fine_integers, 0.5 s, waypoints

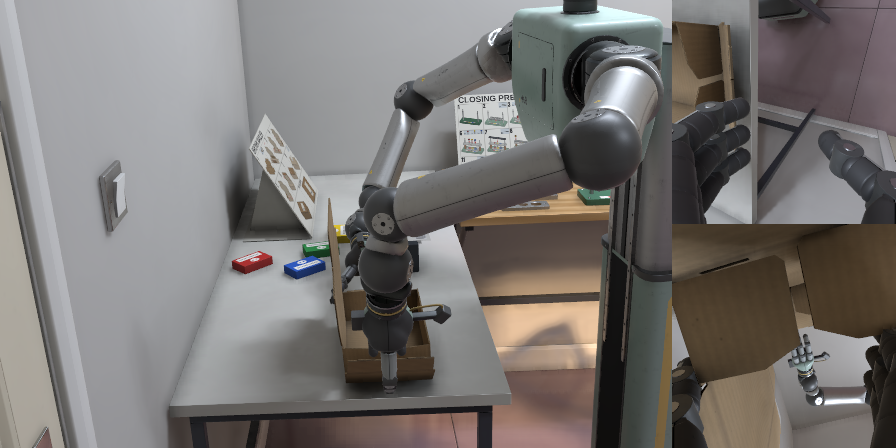R 459 -56 882, 7 97 -23, -98 12 19, 126, tips 0 -76 145, 23 74 147, 0 73 147, -23 74 146. L 487 349 935, -5 -39 -92, 12 91 -39, 54, tips 0 37 145, 23 -35 147, 0 -35 147, -23 -35 147. Base. Camera 657 1471 1598, -8 -94 -34, -99 11 -6
45941,-5639,88151,-12001,15709,11669,12610,0,-7571,14496,2303,7395,14659,0,7348,14690,-2303,7435,14623,48693,34916,93548,-2016,-30442,6235,5419,0,3705,14453,2303,-3503,14661,0,-3484,14671,-2303,-3487,14669,0,0,0

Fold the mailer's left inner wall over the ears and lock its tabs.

45646,-5677,87339,-12140,15496,11375,12553,0,-7338,14602,2303,7160,14830,0,7446,14701,-2303,7428,14629,47360,31781,88337,-1632,-29167,10426,5474,0,3787,14466,2303,-3519,14613,0,-3497,14623,-2303,-3500,14621,-1,2,-1
